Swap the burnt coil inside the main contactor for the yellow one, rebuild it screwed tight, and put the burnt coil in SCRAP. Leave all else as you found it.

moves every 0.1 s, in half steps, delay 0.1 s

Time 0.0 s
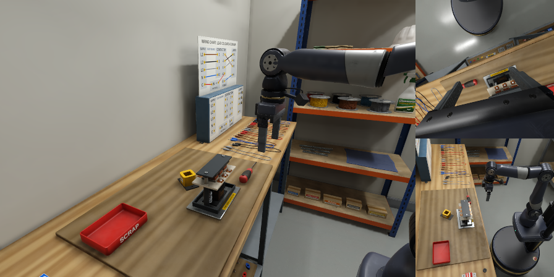C521 R544564397500600500445500416110e608502343

hold
B504501502
B515504508
B530509515
R496502501 B543513522
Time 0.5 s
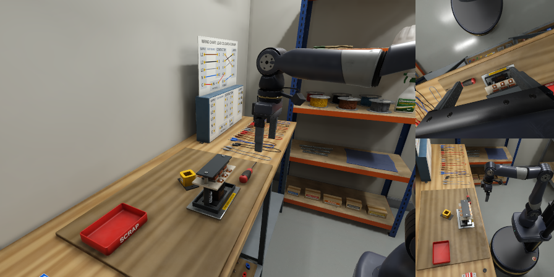C521 R536564397500600500447500415110e601502344

B550516526
B553517528
B553517528
B548515525
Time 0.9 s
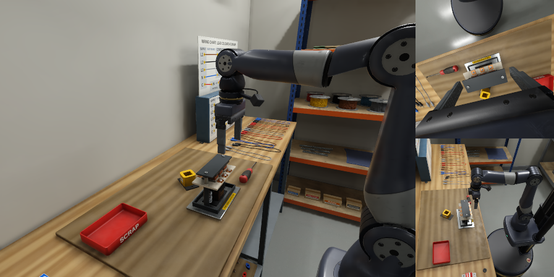C521 R507564395500600500455500411110e577502348

B538511520
B525507513
B511503506
hold
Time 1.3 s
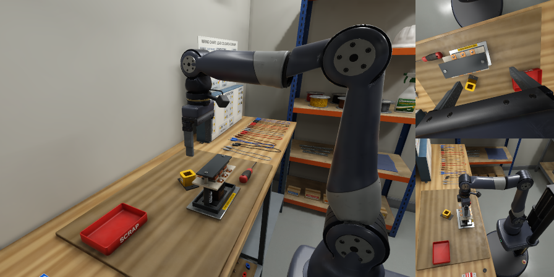C521 R491564393500600500458500409110e564502349

R504498501
hold
hold
hold
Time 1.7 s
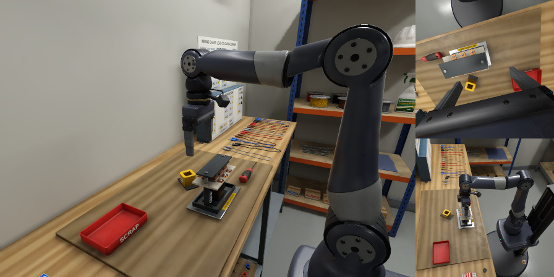C521 R492564393500600500458500409110e564502349

hold
R517510517500486500460
R536522539500468500460
R558534563500448500460
R576546580500430500460
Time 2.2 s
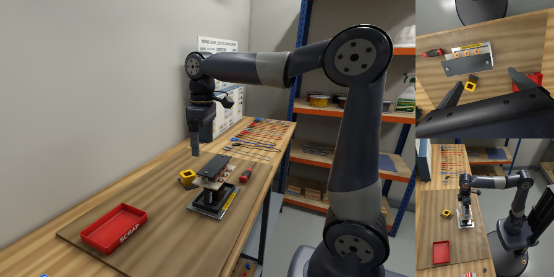C521 R497568399500600500474500403095e566502350

R582552589500422500461
R584554591500420500500
R586554592502420500500
R588554594502418500500
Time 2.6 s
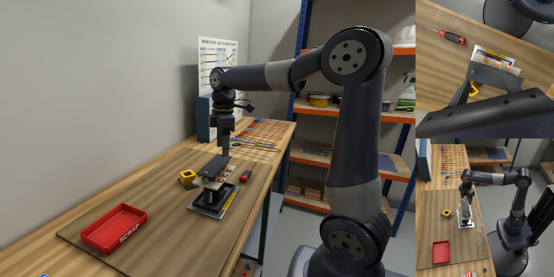C521 R512577416500600499524499403063e567502354

R586552592502420498500
R584554591502422498500
R569556574502436498500
R550558555500452500500
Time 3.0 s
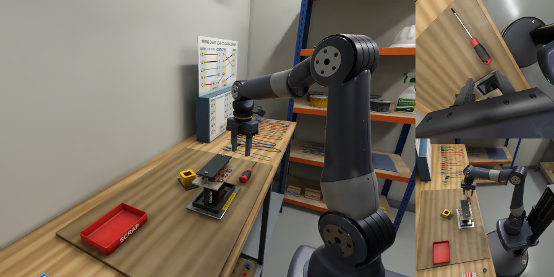C521 R533591438500600500579500439051e567505367

R529550531500472500500
R512540512502490498500
R504522503
R500506500
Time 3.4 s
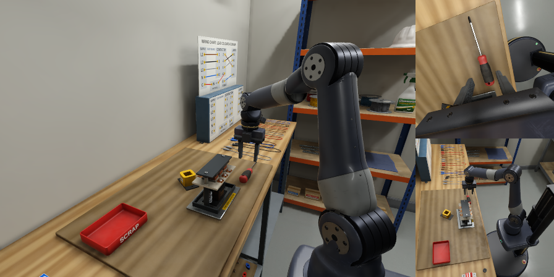C521 R538601444500600500589500454051e566507372

hold
hold
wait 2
R496522489500498500500
R490546478
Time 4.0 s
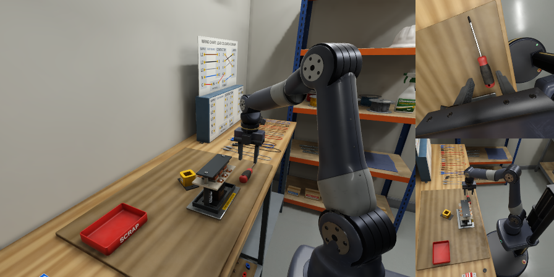C521 R538602444500600500589500454051e566507373

R485566469500498500500
R483574467
R489560472500498502500
R493534483
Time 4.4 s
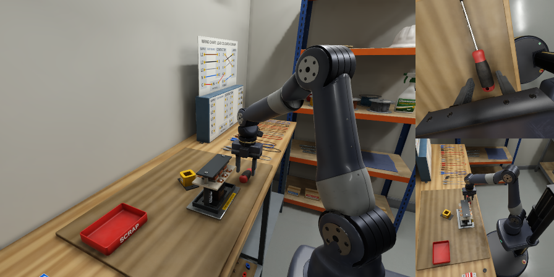C521 R535616437500600500589500455051e563509375

R497516491
hold
R500500498
R500500498500500500460
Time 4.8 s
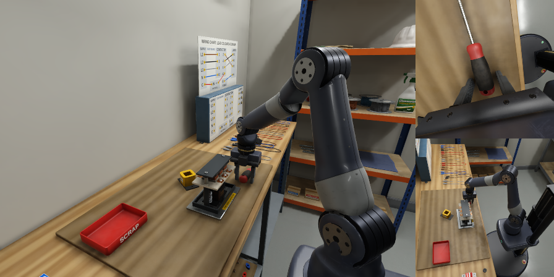C521 R534620436500600500590500456051e562509375

R500498500500500500460
R500498500500500500460
R502500500500500500460
R502500498500500500466
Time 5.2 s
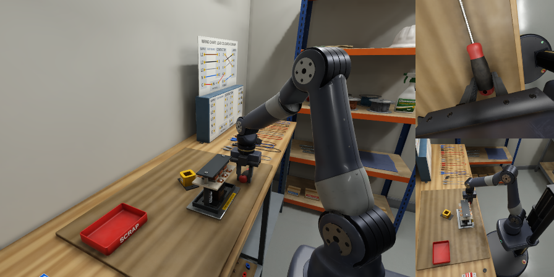C521 R534620436500600500590500456033e562509375

hold
hold
hold
R494474501489504506500
R485446506476512512500
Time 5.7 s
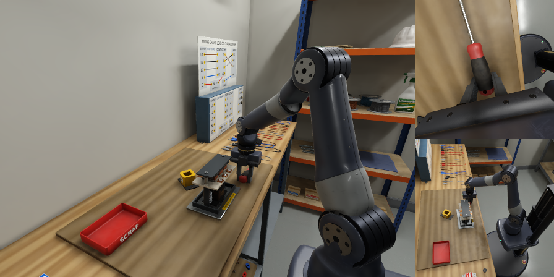C521 R534619435499600499590500455033e563509375

R467416515461530524500
R449396524451548536500
R448388532447560548500
R455388539447568560500
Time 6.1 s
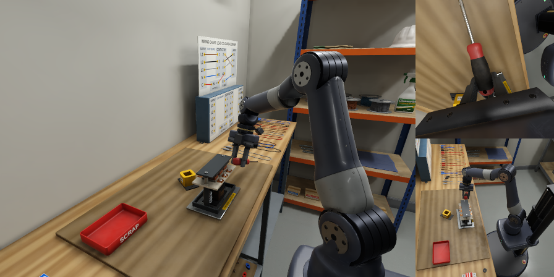C521 R524597440467590470569501428033e566512383

R481402543456568568500
R510414546461568575500
R542434540469560578500
R566452529479548580500
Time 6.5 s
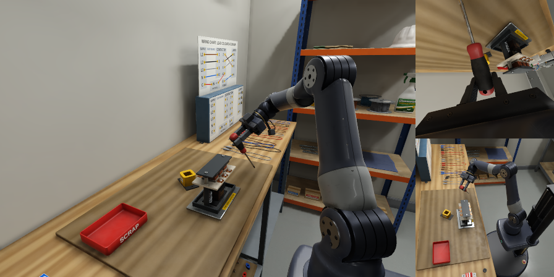C521 R525579450415548477527500404033e578514387

R578468517486534573500
R574484508492522560500
R550500502495514540500
R526512500499508520500
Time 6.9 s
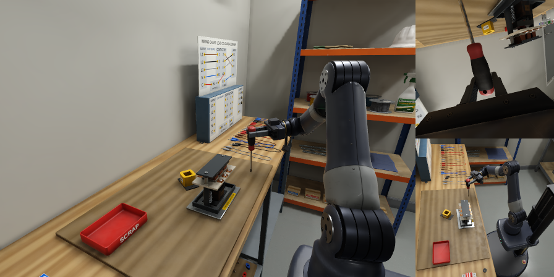C521 R539575452401507492508500400033e587517391

R510516500500502502500
R504520499501500484500
R506528499502500454500
R510534500504498426500
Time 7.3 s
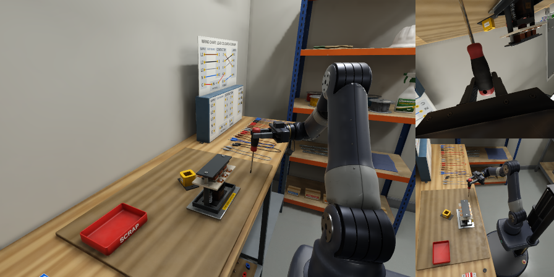C521 R543576452401514494506500400033e589516390

R510536502505498412500
R508536503507500408500
R506534503507502408500
R508530503507502408500
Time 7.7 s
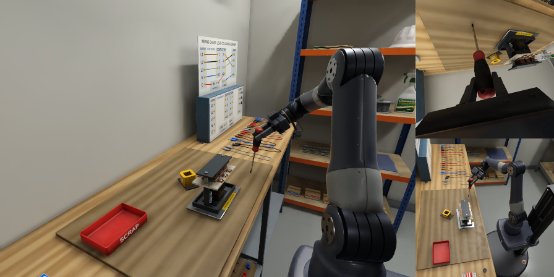C521 R545579452423564494507499400034e584510380

R508528503507500408500
R509526506506500414500
R507522505506500430500
R505518505506500450500
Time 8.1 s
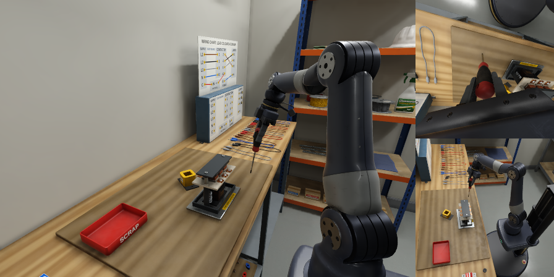C521 R547582452479598497507498400033e573507373

R503516505505500472500
hold
hold
hold
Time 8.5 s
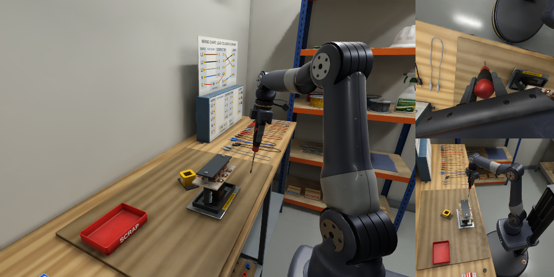C521 R548582452489599498507499400033e572507373

hold
R499508504
R499496504e498482500
R501476504e498464500
R500456502e499454496
R500448500e501456496
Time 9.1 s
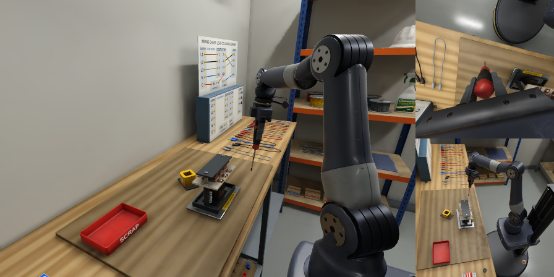C521 R548577453491600499507500400033e571501373

R500448500e501456496
R500460500e500458500
R500476500e500466500
hold
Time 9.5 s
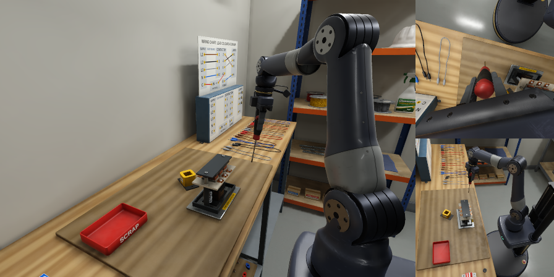C521 R548569453491600499506500400033e571492373

R500500498
hold
hold
hold
R491490492500524500500
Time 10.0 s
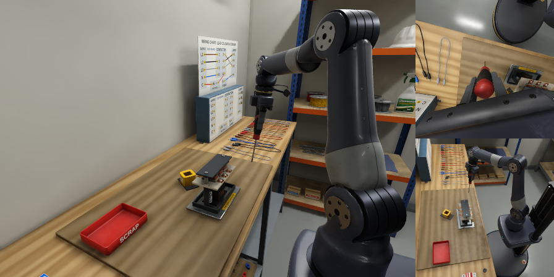C521 R548569453491600499507500400033e571492373

R481482483500554498500
R470472473500582498500
R463464467500602498500
R457462464498610498500
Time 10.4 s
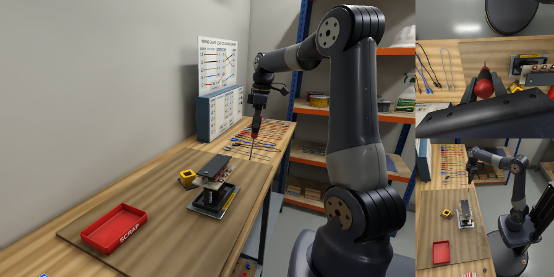C521 R543564449493600503461500408033e571489366

R458462462496614497500
R458462462496616499500
R460462463498616500500
R460462463498614500500
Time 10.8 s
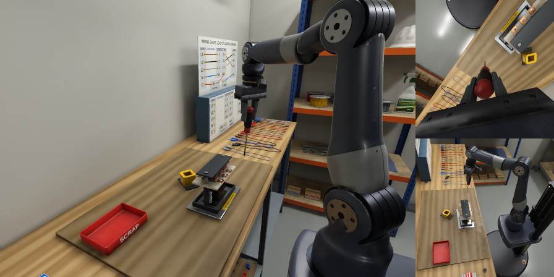C521 R533556440499600505405500470033e569488361

R458460460496616501500
R458462460495614503500
R458462462498616502500
R456462462498616502500
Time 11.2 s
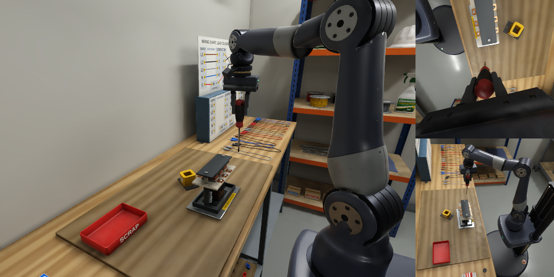C521 R524548432502600502416500554033e567488358

R456464462497614504500
R461466465499606504500
R465468468500598502500
R474476475500572502500
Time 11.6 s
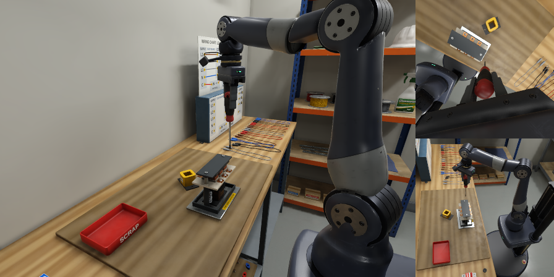C521 R515540424501600500483500599033e565488357

R484486485500544502500
R493492495500522502500
hold
hold
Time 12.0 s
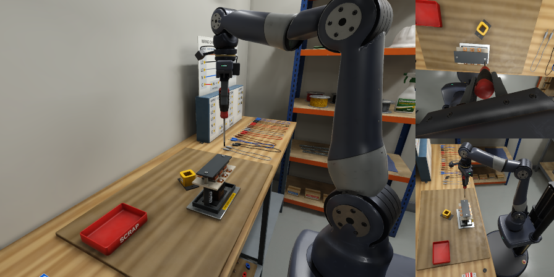C521 R511537421500600500513500599033e565488357

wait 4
R502500498
hold
R502498500
hold
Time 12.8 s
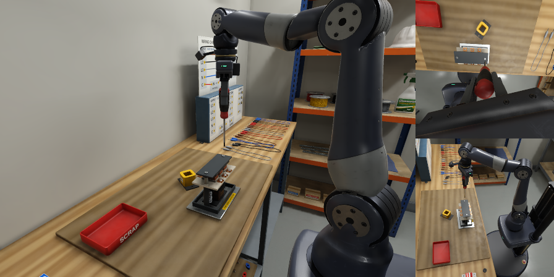C521 R512537421500600499512501599033e565488356

hold
R500514500
R498530500
R498534500
R498530500
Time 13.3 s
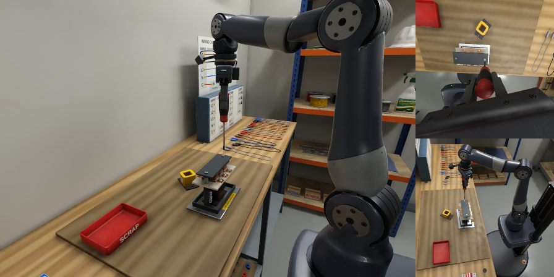C521 R511543421500600499513501599033e565488356

R498528500
R500524500500492500500
R502512500500452500500
R502508498500408500500
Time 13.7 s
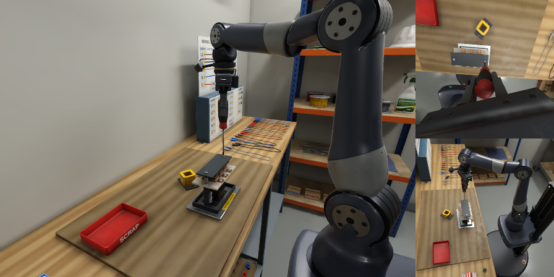C521 R511547421500600500498500600033e565488356

R502508498500388498500
R502508498500384498500
R502504498500384500500
R504504499500382500500
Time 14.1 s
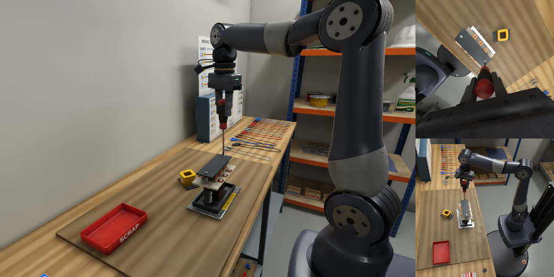C521 R511547421500600500431500572033e565488356

R504504499500382500500
R504504501500382498500
R504504501500382498500
R504504501500384498500
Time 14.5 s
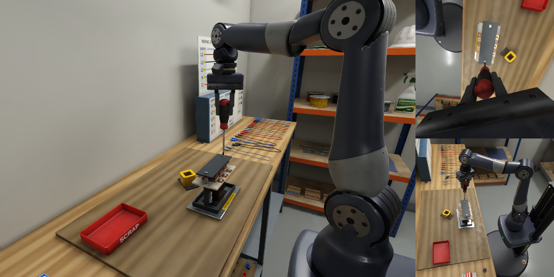C521 R511547420500600500402500481033e566488356

R504504501500386498500
R504504503500384498500
R504504503500384500500
R504504503500384500500
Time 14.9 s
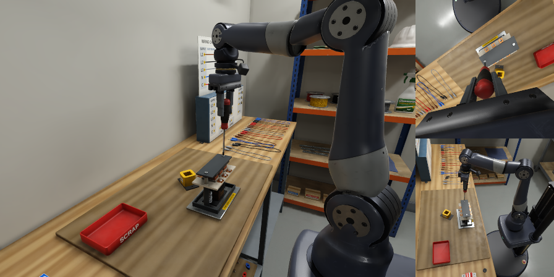C521 R512547421499600500451500413033e566487355

R502504502500384498500
R502504502500384498500
R501504504500384498500
R502504502500382500500
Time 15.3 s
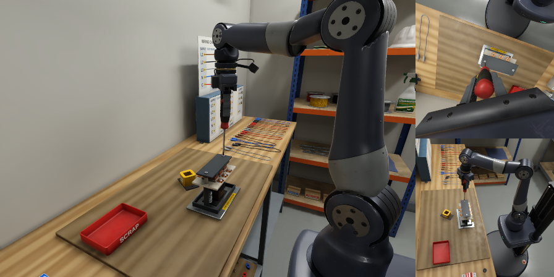C521 R512547421499600500534500406033e566488356

R500504502500382500500
R500504502500384498500
R500504502500386498500
R500504502500390500500
